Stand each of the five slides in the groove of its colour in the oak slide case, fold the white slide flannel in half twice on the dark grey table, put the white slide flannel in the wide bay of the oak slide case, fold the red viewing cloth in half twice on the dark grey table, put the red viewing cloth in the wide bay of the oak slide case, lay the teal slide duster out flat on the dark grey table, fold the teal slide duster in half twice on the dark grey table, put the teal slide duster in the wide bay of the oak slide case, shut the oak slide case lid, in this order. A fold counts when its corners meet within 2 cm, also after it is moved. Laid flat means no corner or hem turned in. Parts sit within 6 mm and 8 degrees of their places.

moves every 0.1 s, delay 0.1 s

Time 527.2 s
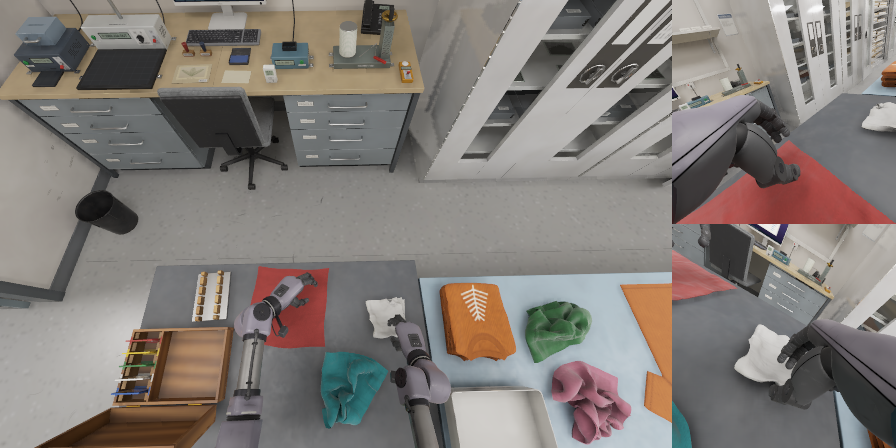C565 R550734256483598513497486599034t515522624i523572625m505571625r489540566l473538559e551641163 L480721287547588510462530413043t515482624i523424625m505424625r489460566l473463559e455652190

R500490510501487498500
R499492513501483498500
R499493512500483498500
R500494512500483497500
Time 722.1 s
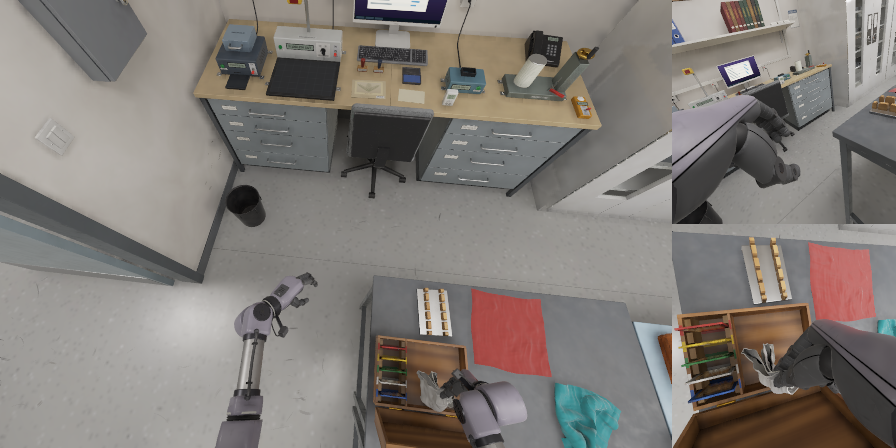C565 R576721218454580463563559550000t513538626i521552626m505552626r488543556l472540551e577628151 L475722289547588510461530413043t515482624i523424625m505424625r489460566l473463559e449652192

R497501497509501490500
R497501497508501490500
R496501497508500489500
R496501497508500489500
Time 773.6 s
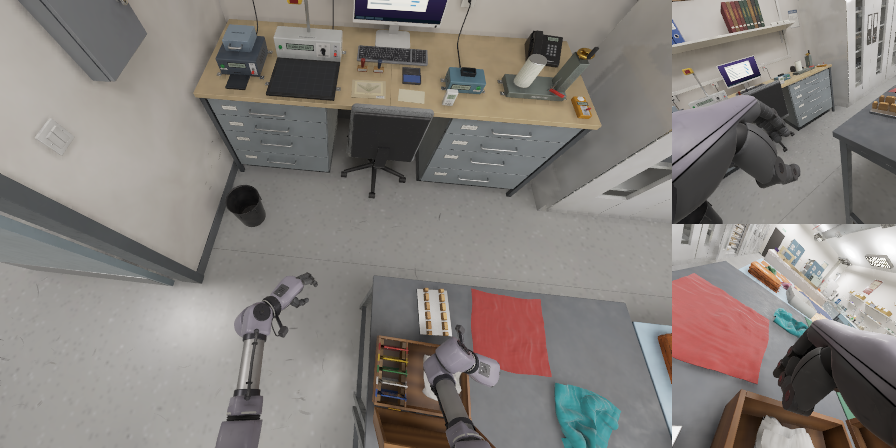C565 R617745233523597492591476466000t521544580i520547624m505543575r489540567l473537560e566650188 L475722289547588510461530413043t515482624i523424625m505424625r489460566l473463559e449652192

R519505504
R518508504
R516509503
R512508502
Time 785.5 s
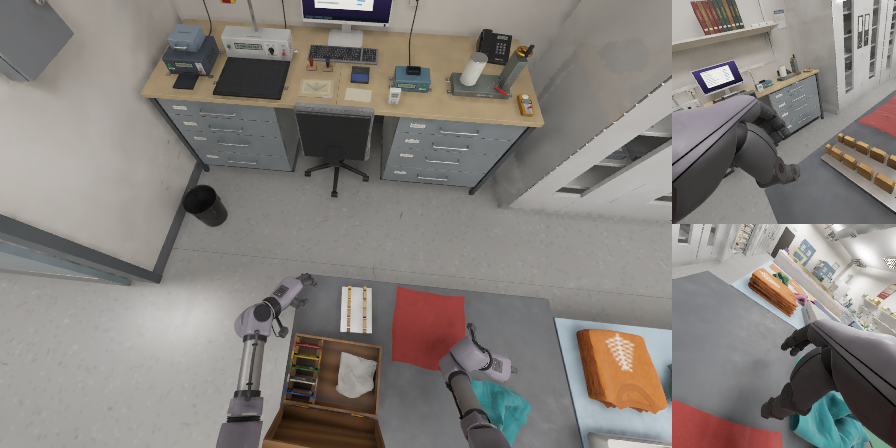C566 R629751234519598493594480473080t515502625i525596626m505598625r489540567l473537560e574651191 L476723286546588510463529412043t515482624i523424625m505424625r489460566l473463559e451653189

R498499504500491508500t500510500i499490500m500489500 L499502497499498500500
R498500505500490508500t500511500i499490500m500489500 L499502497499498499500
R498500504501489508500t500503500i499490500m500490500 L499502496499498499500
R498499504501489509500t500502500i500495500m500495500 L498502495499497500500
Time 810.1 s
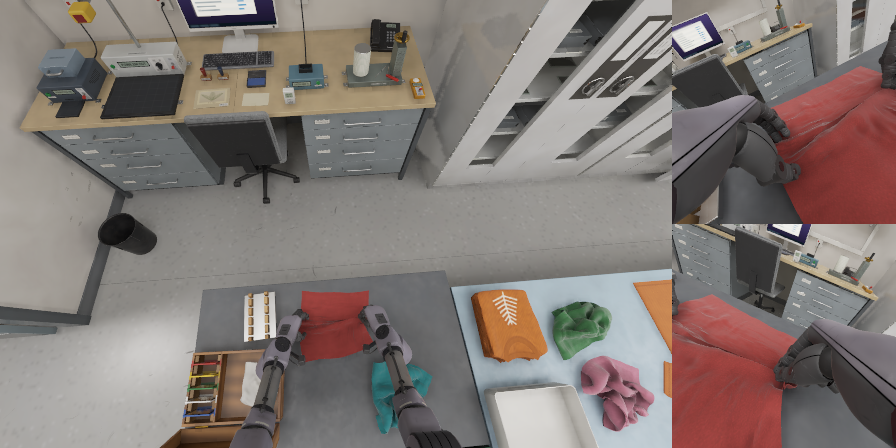C566 R522765266469595502491495599000t514546625i521552626m505548623r488543555l472540551e541655195 L467764260530595506495508400042t514481625i523424626m505424625r489460566l473463559e451654187

L501500504t500501499
L500503501t502501500
L499504500t503500500
L500504499t502500500
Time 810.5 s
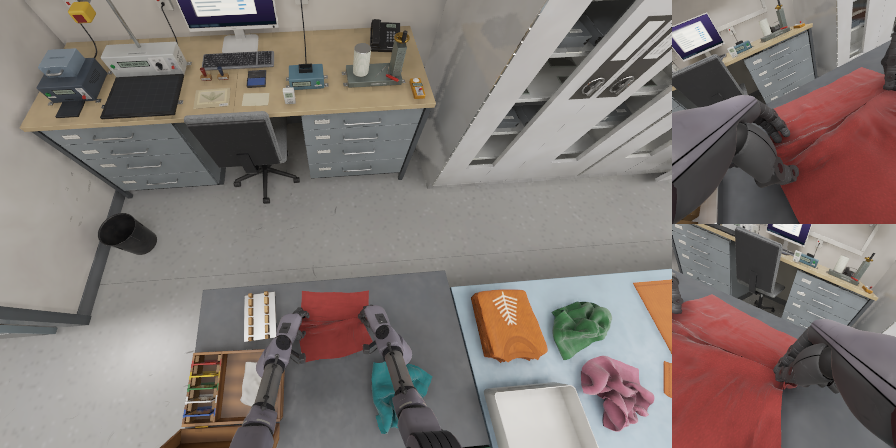C566 R522765266469595502491495599000t514546625i521552626m505548623r488543555l472540551e541655194 L467765262530595506495508400043t513482624i523424626m505424625r489460566l473463559e451654189

hold
Lt500499500
hold
hold
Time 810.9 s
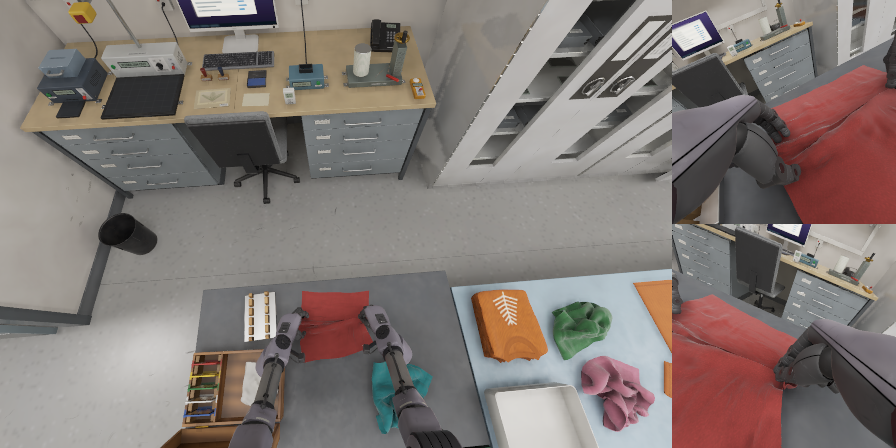C566 R522765266469595502491495599000t514546625i521552626m505548623r488543555l472540551e541655195 L467765262530595505495507400043t516482624i523424626m505424625r489460566l473463559e451655189

Lt499497500i500504500m500503500
Lt499496500i499505500m500505500
Li499505500
Li499506500m500505500
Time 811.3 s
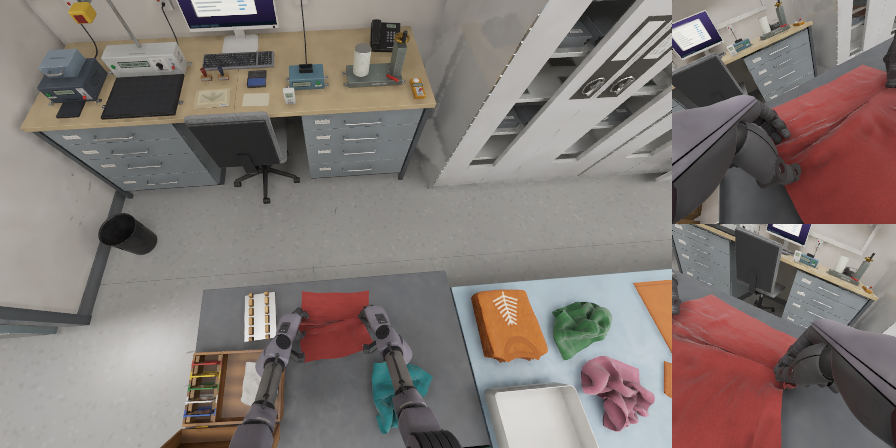C566 R522765266469595502491495599000t514546625i521552626m505548623r488543555l472540551e541655195 L467765262529595504495506400040t516482624i523427626m505427625r489460566l473463559e451654189

Li499506499m500505500
Lt499496500i499506499
Lt499500500i500505500m500504500
Lm500504500
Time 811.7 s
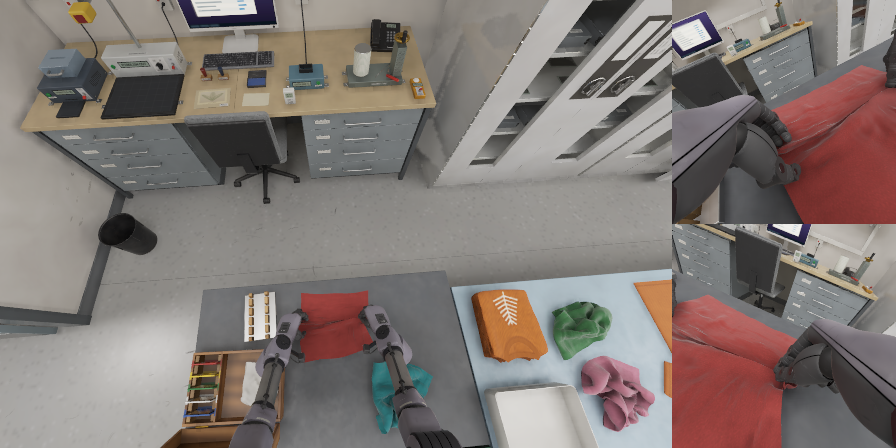C566 R522765266469595502491495599000t514546625i521552626m505548623r488543555l472540551e541655195 L467765262529595505495506400033t516482624i522435625m505432625r489460566l473463559e451654189

Li500504500m500504500
Li500505500m500504501
Li500505500m500504501
Li500505500m500504501
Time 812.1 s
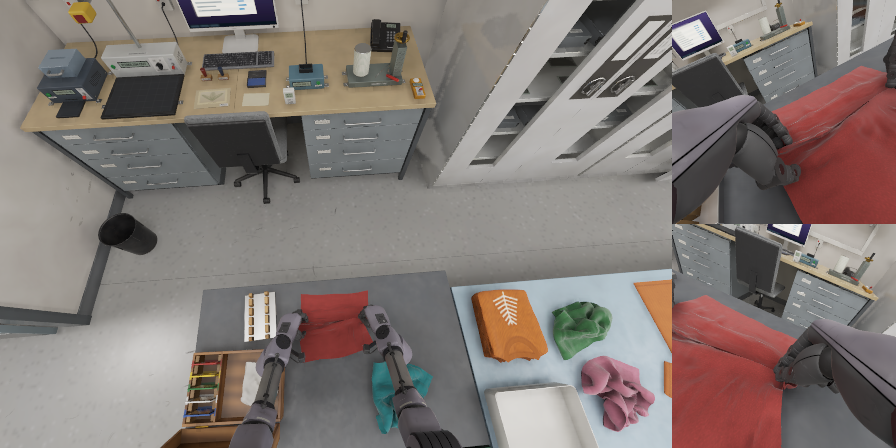C566 R522765266469595502491495599000t514546625i521552626m505548623r488543555l472540551e541655194 L467765262529595505495507400029t516483624i522440625m505437625r489460566l473463559e451655189

Li500505500m500504500
Li500505500m500504500
Li500505500m500504501
Li500505500m500504501
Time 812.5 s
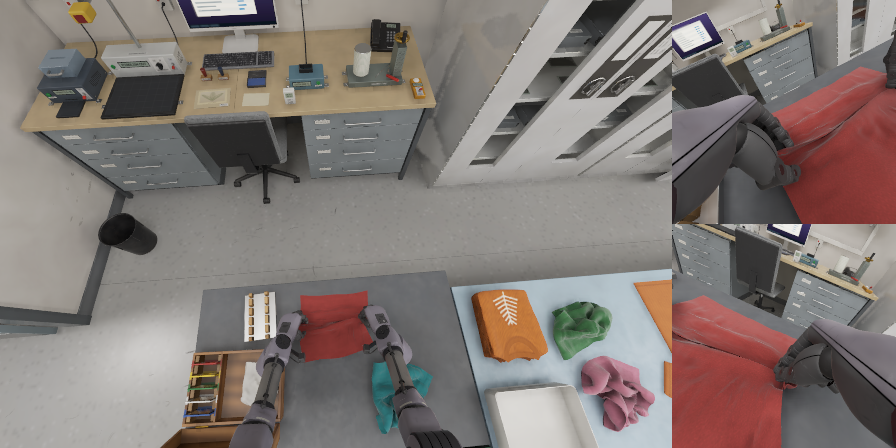C566 R522765266469595502491495599000t514546625i521552626m505548623r488543555l472540551e541655194 L467765262529595505495507400024t515483624i521446625m505442625r489460566l473463559e451655189

Li500505499m500504501
Li500504499m500504501
Li500503499m500504500
Lm500504501
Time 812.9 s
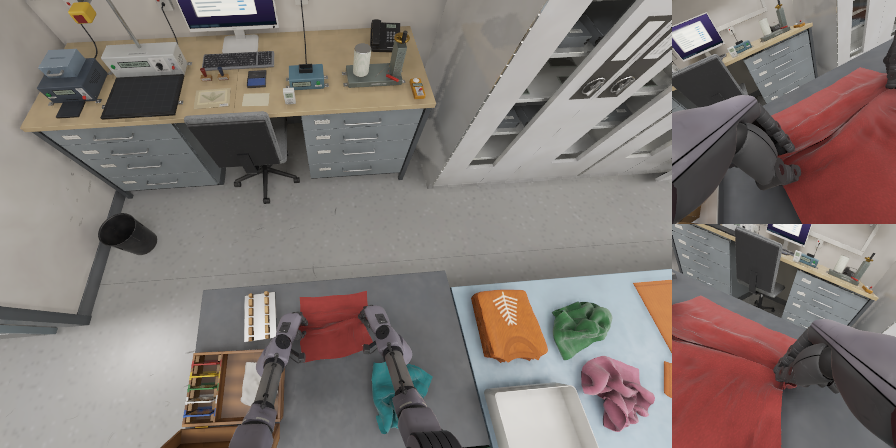C566 R522765266469595502491495599000t514546625i521552626m505548623r488543555l472540551e541655194 L467765262529595506495507400018t515483624i520452625m505448625r489460566l473463559e451655189

Lm500503501
Lt500490500i500501500m500499500
Lt501480497i500506498m500503498r500500498l500499498
Lt502470493i499511495m500507495r500500497l500500497
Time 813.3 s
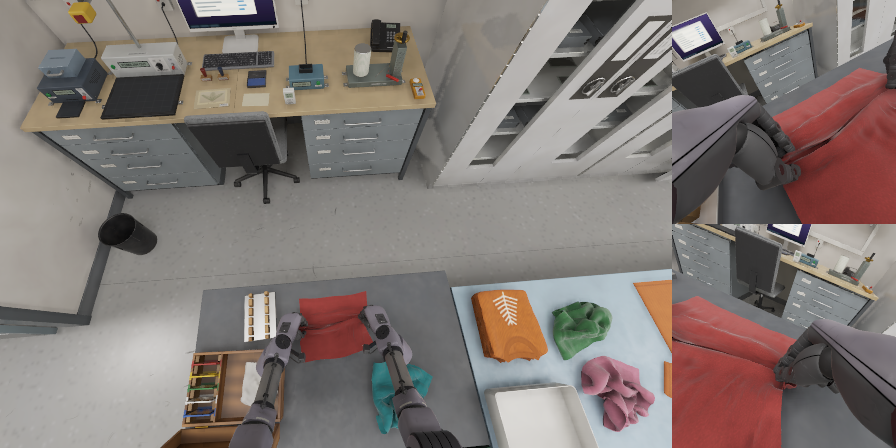C566 R522765266469595502491495599000t514546625i521552626m505548623r488543555l472540551e541655194 L467765262529595505495507400014t515482624i520453624m505453624r489460566l473463559e451655189

Lt501473492i499511494m500510495r500500497
Li499510495m500508497r500500497l500500498
Lt501478493m500509497r500500497l500500498
Lr500500497l500500498
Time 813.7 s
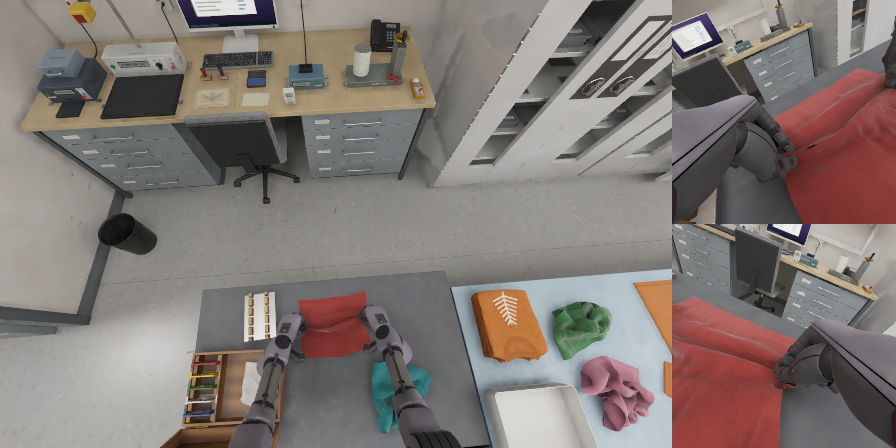C566 R522765266469595502491495599000t514546625i521552626m505548623r488543555l472540551e541655194 L467765262530595505495507400000t516470623i520455624m505457622r489460563l473463556e451655189

Lt502477492r500499497l500500498
Lm500507496r500499497l500499498
Ll500499498
Lr500499498l500499498
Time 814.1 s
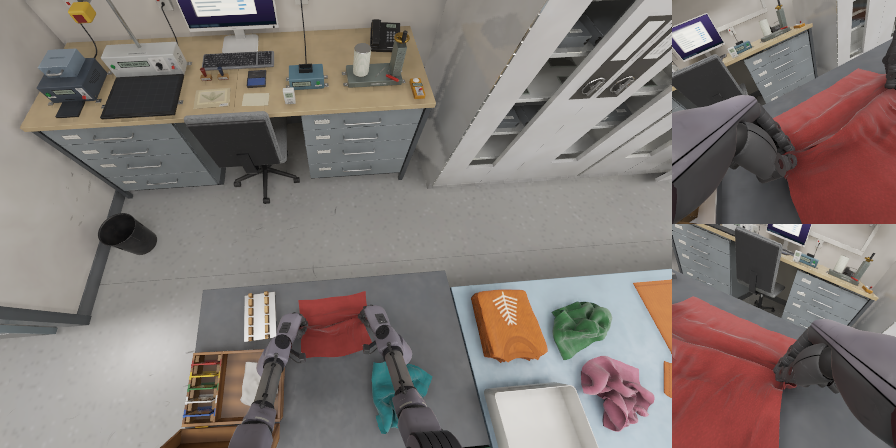C566 R522765266469595502491495599000t514546625i521552626m505548623r488543555l472540551e541655194 L467765262530595506495508400000t516469623i520454624m505458623r488459558l473462553e451655189

hold
Lr500499499l500499499
Lr500499499l500499499
R500500498 L500501498l500499499
R500498498 L500498499
R499496498 L500496499l500499500
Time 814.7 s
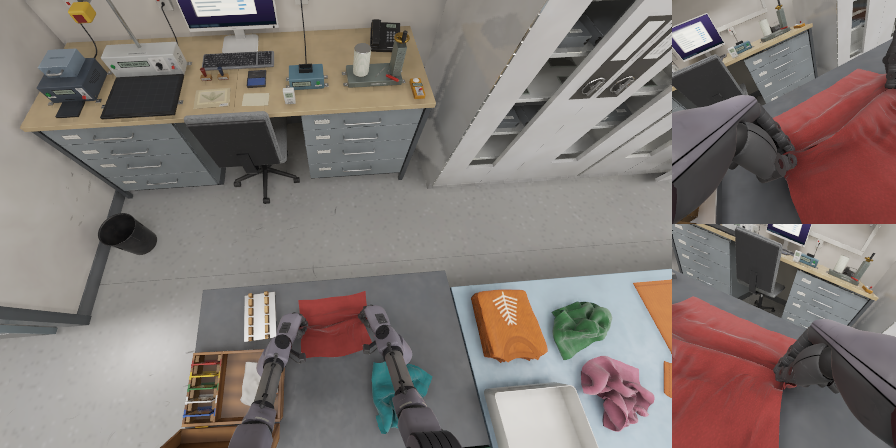C566 R522765266469595502491495599000t514546625i521552626m505548623r488543555l472540551e541655194 L467765262530595506495508400000t516469623i520454624m505458623r488457556l472460551e451655189

R499494499t503520492i499487495m500495497 L500494500t501480493i499510495m500506496
R500493500500500501500t502513495i499490496m500498499 L500493501500500499500t500488497i499506497m500502498
R501491501500500502500 L501492502500500498500t500491498i500505498m500501499
R501490500501500504500t502516494i499488496m500497499 L501490503501500496500
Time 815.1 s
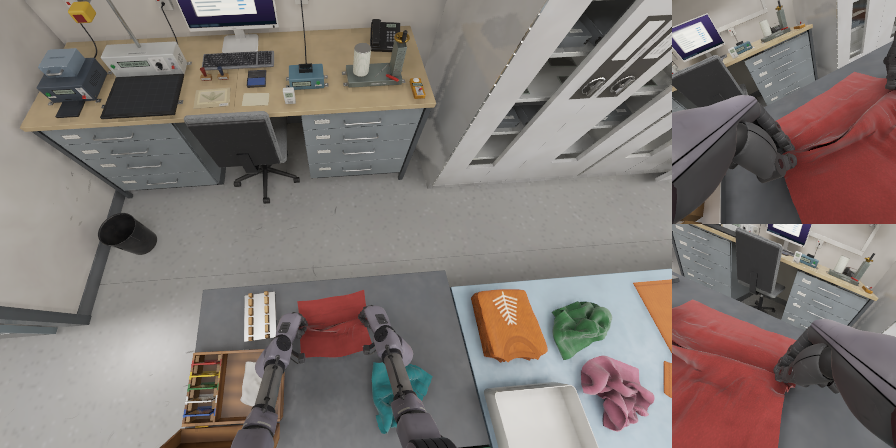C566 R521763266468595502491495599000t515546625i521553626m505547623r488543555l472540551e540654192 L467763262530595506495508400000t516469623i520454624m505458623r488457556l472460551e452654187

R502488500501501505500t502519493i499487495m500495498 L500487504501500495500
R502486501501501505500t503521491i499485494m500494496 L500486503500500495500
R501484502501501505500t500499500i500497499m500503502r500500501l500500501 L500485505500500494500
R501484501501500506500t500497500m500503502r500499505l500499504 L500485505501500494500
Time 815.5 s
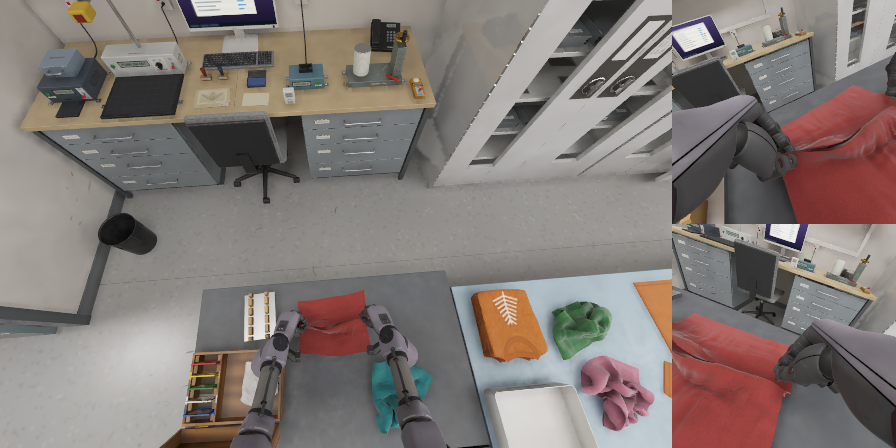C566 R522757266463593503492493599000t515546625i521553626m505547624r488543555l472540551e542654187 L468757263536593506495508400000t516469624i520454624m505457623r488457556l472460551e451654184

R501484501501500507500r500498507l501498506 L499484505501500493500
R502483502501501507500r500498507l500498506 L500483505501500493500
R502482503501501507500r500499505 L499482506501500493500
R501482502501501506500t500501500l500500502 L500482506500500494500
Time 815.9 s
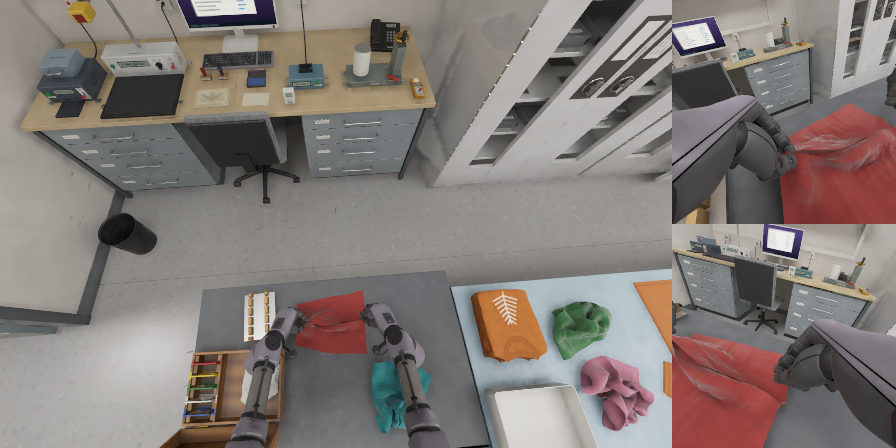C566 R522750267454589505494491599000t515543625i521553626m505548625r489541562l473538557e544653183 L468750265545589507496510401000t516469624i520454624m505457623r488457556l472460551e448653181

R501482503500500504500t500502499 L500483506500500495500
R501483503500500502500r500500501l500500501 L500483506
R501482505t500501499i500498499m500502501 L500482506
R500483505t500503499i500497499m500501500 L500483506
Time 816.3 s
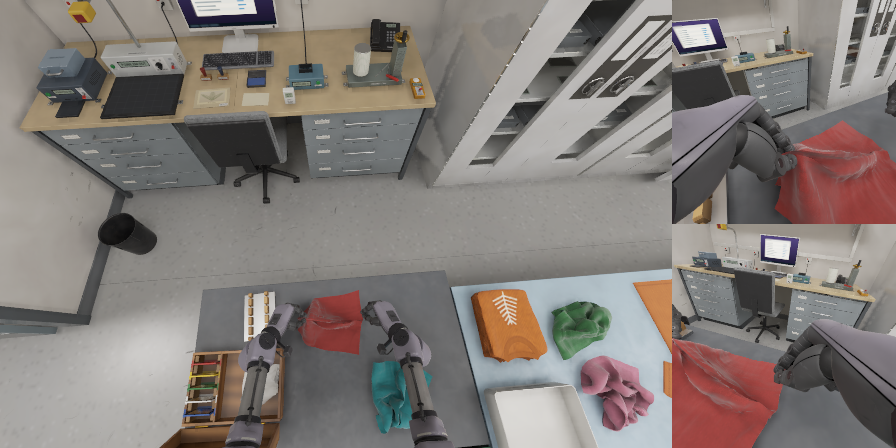C566 R523742268449586506495490599000t515543625i521553626m505549625r489540565l473538559e546652179 L468742268551586507497510401000t516469624i520454624m505457623r488457556l472460551e447653179

R500484505r500500499 L500484506
R500485505t500504499i500497499l500500499 L500485506
R501486505r500500498l500500498 L501486505
R500488504 L500487505
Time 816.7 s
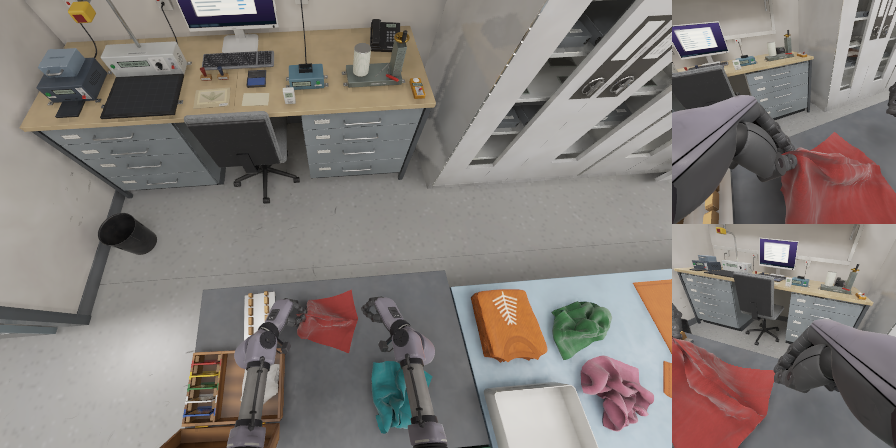C566 R523735270449586506495490599000t515543624i521553626m505549624r489540565l473538559e544651176 L468735271551586507497510401000t516469624i520454624m505457623r488457556l472460551e449652177

R500489504t500503499 L500488504
R500492503r500500499 L500492503
hold
hold
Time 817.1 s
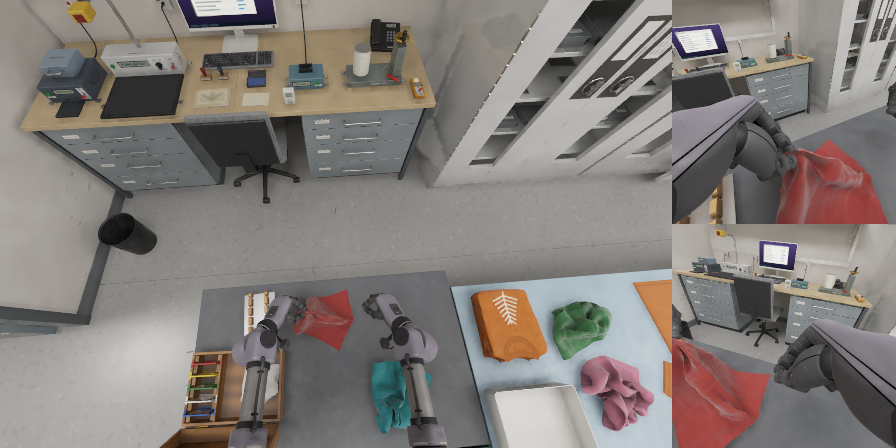C566 R523730272449586506495490599000t515543624i521553626m505549624r489540563l473538557e543651175 L468730272551586507497510401000t516469624i520454624m505457623r488457556l472460551e451651176

hold
hold
hold
hold
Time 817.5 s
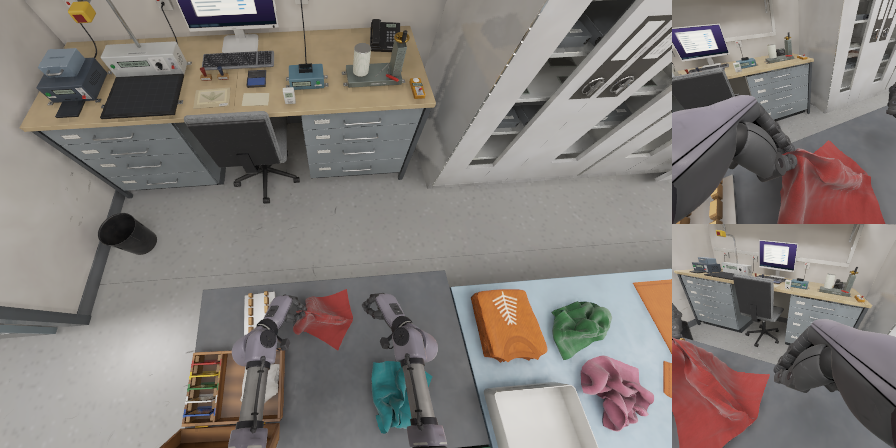C566 R523730272449586506495490599000t515543624i521553626m505549624r489540563l473538557e543651175 L468730272551586507497510401000t516469624i520454624m505457623r488457556l472460551e451651176

Rt500502498
hold
Rt500503498
Rt500504499r500500499l500500499
R499503499t500499500i500501500m500504501 L500500500500500498500
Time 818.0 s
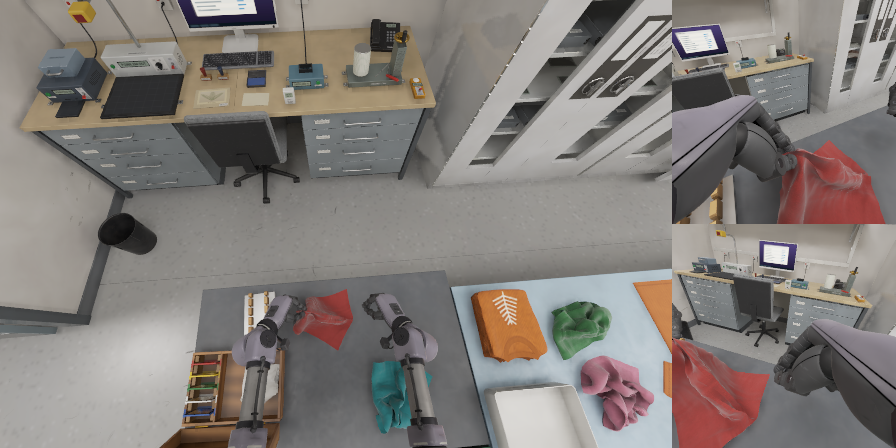C566 R523730272449586506495490599000t515542624i521552626m505549624r489540563l473538557e543651175 L468730272551586507497510401000t516469624i520454624m505457623r488457556l472460551e451652176

R499507497499501499500t499487501i501512501m500515502r500500502l500500501 L499500500500500496500
R498510495498502497500t499477501i502518501m500521502r500500504l500500503 L498501500500500494500
R498512494498503497500t500477500i502521500m500522500 L499501500501500493500
R498513494498503497500i501514499 L499501500501500492500
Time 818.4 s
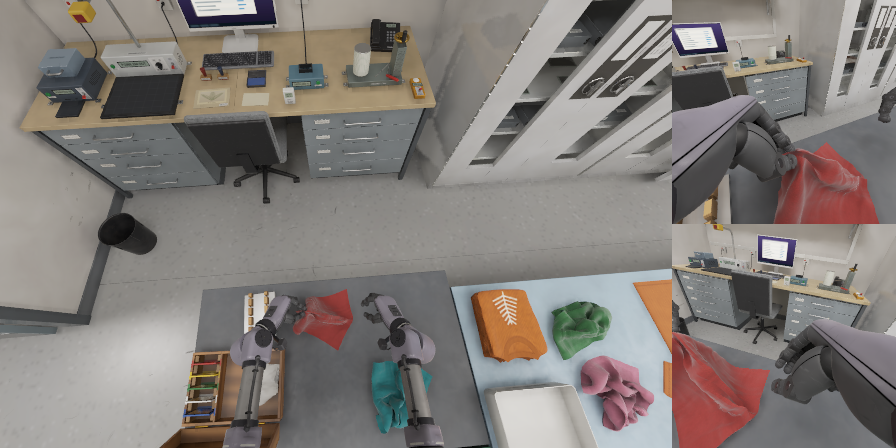C566 R522733270451587506497491600025t514526625i522567627m505566626r489540565l473538558e542651175 L468730272557582507498510401000t516469624i520454624m505457623r488457556l472460551e448652176

R499513494498502497500t500494500 L500501500500500493500
R499512495498502497500t500499500 L499500500500500493500
R499511495498502497500 L499500500500500494500
R499507497499502498500i500499500 L499501500500500496500
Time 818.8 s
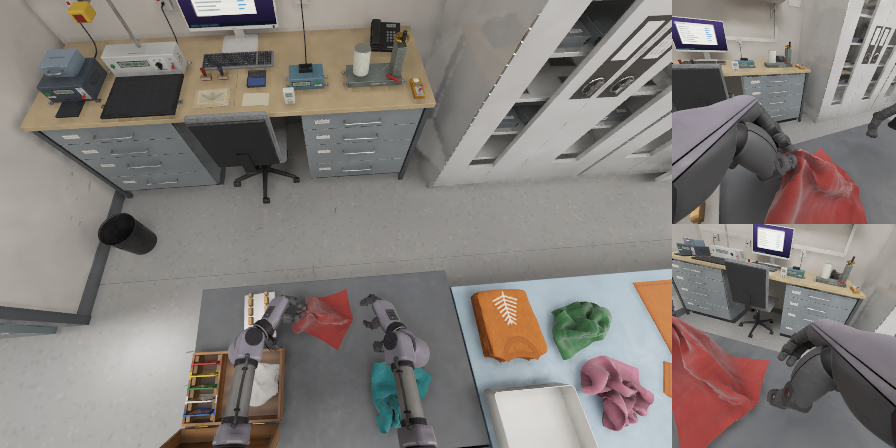C566 R522739268455589505500495600045t515517624i523577626m505577625r489540566l473538559e539651176 L469730272565576508499511401000t516469624i520454624m505457623r488457556l472460551e442653177

Rt500501500m500499500 L500500500
hold
hold
hold
hold
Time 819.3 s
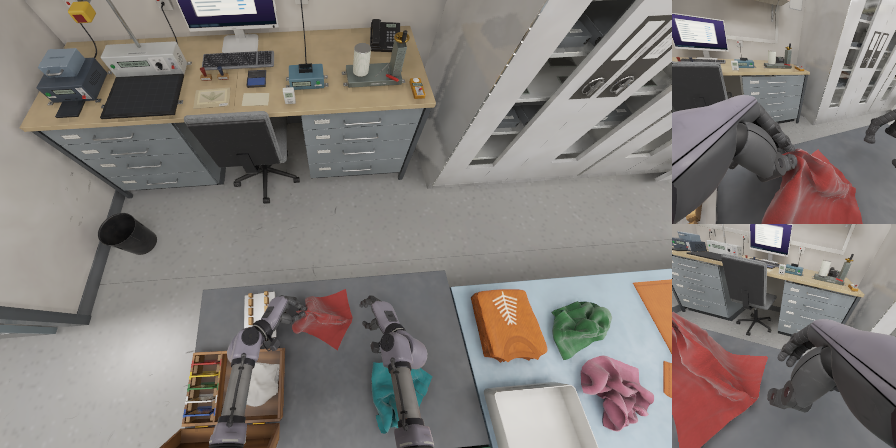C566 R522740267456590505501495600043t515518624i523576626m505576625r489540566l473538559e538650176 L468730272567574508499511401000t516469624i520454624m505457623r488457556l472460551e441653178

hold
L501500500 B500501500
L504500501 B500503500
L506500501 B499507499
L508500501 B499510499
L509500501 B499512499
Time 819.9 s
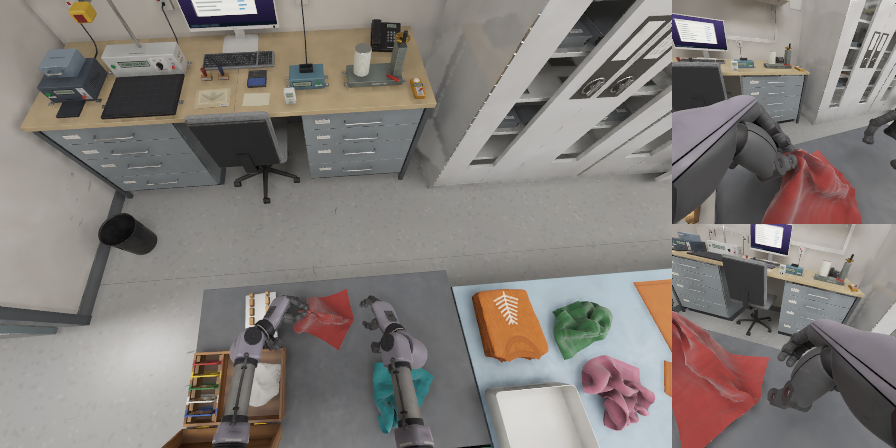C566 R526738271456590504498495600043t515518624i523576626m505576625r489540566l473538559e545649180 L474728275566574510502511401000t516469624i520454624m505457623r488457556l472460551e449651180

L512500502 B499513499
R500500500 L514500502 B499513499
L513500501 B499514499
L512500501 B499514499
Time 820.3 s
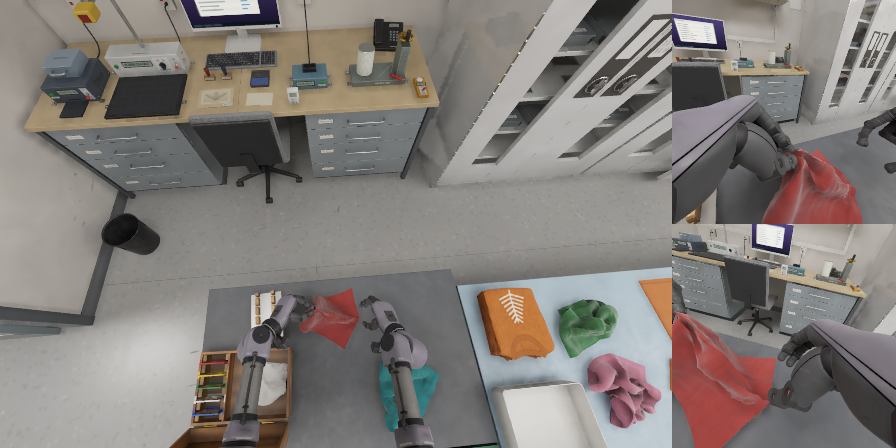C566 R524739269456590504499495600043t515518624i523576626m505576625r489540566l473538559e542650178 L478730274566574509501511401000t516469624i520454624m505457623r488457556l472460551e451652179

L510500501500499500500 B499512499
L510500501 B499510499
L509500500 B499508499
L504500500 B499506499
